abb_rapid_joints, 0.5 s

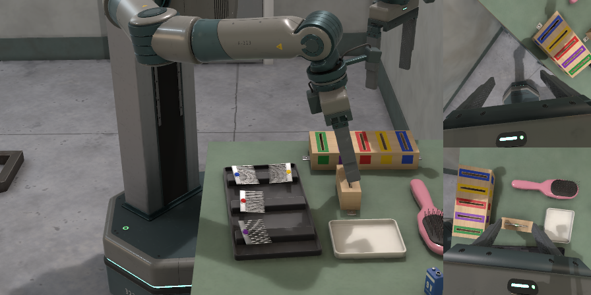R joints 96 36 -86 55 95 -85 -22, 813 -349 75, 19 17 -97, 65 -76 -1, 84. L joints 101 2 -86 59 -83 100 -123, 703 -36 122, 0 0 -100, 0 -100 0, 128. Torso joints 539. Camera 1450 -1370 759, -60 64 -48, 74 67 -3
T_ROB_R: MoveAbsJ [96.0,36.3,-85.6,54.8,95.0,-85.3,-21.7], vmax, fine, tool0;
T_ROB_R: g_MoveTo 84.0;
T_ROB_L: MoveAbsJ [101.3,2.5,-85.5,58.6,-83.0,100.0,-122.9], vmax, fine, tool0;
T_ROB_L: g_MoveTo 128.0;
Set_torso [539.3];

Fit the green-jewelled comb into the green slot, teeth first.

T_ROB_R: MoveAbsJ [94.3,36.8,-85.5,56.0,94.1,-83.4,-21.3], vmax, fine, tool0;
